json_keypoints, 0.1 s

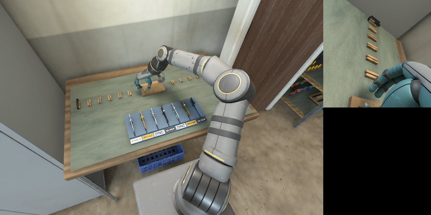R 565 35 63, -1 1 -100, 48 88 0, 24, tips 12 21 104, 20 57 105, 6 58 105. Base. Camera 11 134 622, 58 -20 -79, -32 -95 0
{"arm": {"points": [565.4, 34.3, 182.8, 554.0, 16.3, 62.7, 575.1, 54.5, 62.9], "thumb": [12.3, 21.1, 104.4], "index": [19.6, 57.0, 105.2], "middle": [5.8, 57.8, 104.9]}, "base": [0.0, 0.0, 0.000]}

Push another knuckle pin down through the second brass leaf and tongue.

{"arm": {"points": [567.9, 33.8, 182.1, 556.4, 15.5, 62.1, 577.9, 53.8, 62.2], "thumb": [12.4, 20.9, 104.5], "index": [19.5, 57.1, 105.2], "middle": [5.7, 57.8, 104.8]}, "base": [0.0, 0.1, 0.000]}
